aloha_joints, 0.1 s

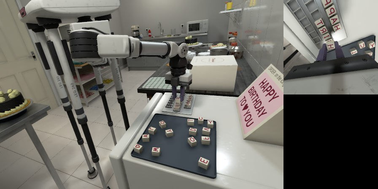R joints 40 105 -96 120 -80 78 -20, 633 142 73, -1 -1 -100, 99 16 -1, 25. Torso joints 648. Base. Camera 989 -406 409, -68 60 -42, 70 70 -12
[0.691, 1.832, -1.673, 2.099, -1.389, 1.365, -0.356, 0.23, 0.648, 0.000, 0.000, 0.000]

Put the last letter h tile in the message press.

[0.559, 1.823, -1.679, 2.107, -1.401, 1.362, -0.344, 0.17, 0.648, 0.000, 0.000, 0.000]
